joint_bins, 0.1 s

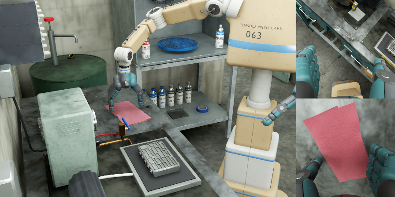R joints -21 73 92 73 -69 52, 277 -639 49, 1 -1 -100, 54 -84 1, 133, tips 0 -81 181, 43 78 184, 14 78 184, -14 78 184, -43 78 184. L joints 27 11 114 20 -103 108, 595 176 248, 53 -21 -82, -6 -98 21, 156, tips 0 97 180, 43 -93 183, 14 -93 183, -14 -93 183, -43 -93 183. Torso joints 677. Camera 1656 127 837, -82 -38 -44, -41 91 -2

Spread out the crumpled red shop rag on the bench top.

128 127 132 125 128 113 206 128 131 129 128 127 128 128 127 128 128 127 128 128 127 128 128 128 128 128 128 128 255 128 128 128 128 128 128 128 128 128 128 128 128 128 128 128 128
